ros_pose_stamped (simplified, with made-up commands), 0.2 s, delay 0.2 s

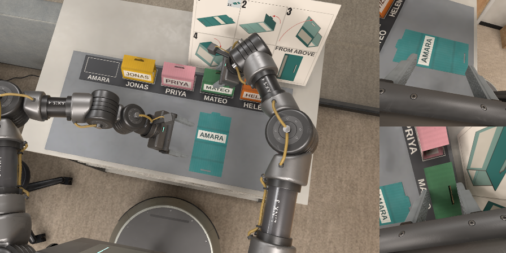R 684 -117 858, 0 35 -94, 100 -2 0, 50. L 456 -50 874, -2 -77 -64, -100 2 0, 90. Base. Camera 269 -106 1879, 22 5 -97, 17 -99 -1
right_pose: {position: {x: 0.6838, y: -0.1170, z: 0.8585}, orientation: {x: -0.703, y: -0.689, z: -0.123, w: 0.124}}
right_gripper: {position: 0.0504}
left_pose: {position: {x: 0.4557, y: -0.0499, z: 0.8743}, orientation: {x: 0.634, y: -0.648, z: 0.294, w: 0.303}}
left_gripper: {position: 0.0903}
base: {forward: 0.0000, left: 0.0000, turn_left: 0.000}

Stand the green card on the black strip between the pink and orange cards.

right_pose: {position: {x: 0.6827, y: -0.1161, z: 0.8487}, orientation: {x: -0.703, y: -0.691, z: -0.124, w: 0.119}}
right_gripper: {position: 0.0684}
left_pose: {position: {x: 0.4556, y: -0.0497, z: 0.8744}, orientation: {x: 0.634, y: -0.648, z: 0.294, w: 0.303}}
